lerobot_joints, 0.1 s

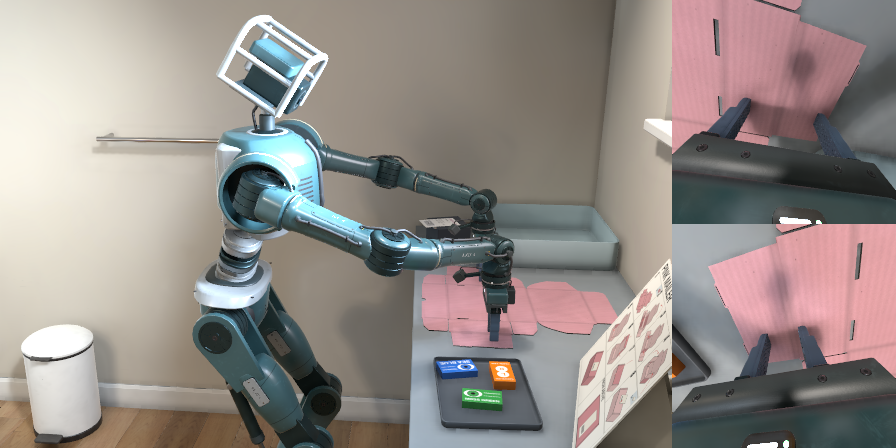R joints 71 17 -81 55 72 -82 38, 585 -131 815, 2 0 -100, 0 100 0, 40. L joints 69 32 -78 58 74 -80 26, 587 263 815, 2 0 -100, 0 100 0, 89. Torso joints 389. Base. Camera 389 -1756 1599, -10 95 -31, 99 11 0
{"right_j1.pos": 70.9, "right_j2.pos": 16.6, "right_j3.pos": -80.8, "right_j4.pos": 55.0, "right_j5.pos": 72.4, "right_j6.pos": -81.8, "right_j7.pos": 37.9, "right_grip.pos": 36, "left_j1.pos": 69.5, "left_j2.pos": 31.6, "left_j3.pos": -78.2, "left_j4.pos": 58.2, "left_j5.pos": 74.2, "left_j6.pos": -80.3, "left_j7.pos": 26.0, "left_grip.pos": 81, "t1.pos": 389.2, "forward.pos": 0.0, "left.pos": 0.0, "turn_left.pos": 0.0}

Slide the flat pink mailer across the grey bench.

{"right_j1.pos": 68.8, "right_j2.pos": 22.2, "right_j3.pos": -82.3, "right_j4.pos": 67.1, "right_j5.pos": 72.6, "right_j6.pos": -81.7, "right_j7.pos": 44.7, "right_grip.pos": 36, "left_j1.pos": 66.8, "left_j2.pos": 37.1, "left_j3.pos": -78.8, "left_j4.pos": 69.5, "left_j5.pos": 73.3, "left_j6.pos": -80.8, "left_j7.pos": 31.8, "left_grip.pos": 81, "t1.pos": 389.0, "forward.pos": -0.2, "left.pos": 0.0, "turn_left.pos": 0.0}
